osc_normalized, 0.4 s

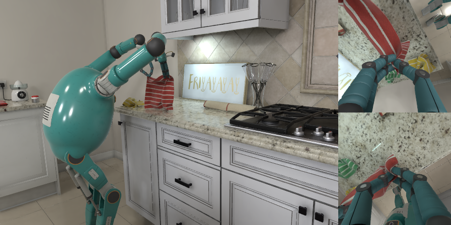R 442 -232 1148, 24 0 -97, -50 -86 -13, 0, tips 0 -11 144, 12 2 146, -12 0 146. L 429 -50 1151, 23 -1 -97, -78 60 -19, 0, tips 0 6 145, 12 -5 147, -12 -3 146. Base. Camera -571 -1621 1242, 58 79 -19, 80 -60 -3

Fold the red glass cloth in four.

[0.036, 0.015, 0.208, 0.070, -0.082, -0.323, 1.00, 0.000, 0.000, 0.000, 0.000, 0.000, 0.000, 0.000, 0.000, 0.000, 0.049, 0.018, 0.204, -0.009, -0.081, 0.036, 1.00, 0.000, 0.000, 0.000, 0.000, 0.000, 0.000, 0.000, 0.000, 0.000, 0.000, 0.000, 0.000]
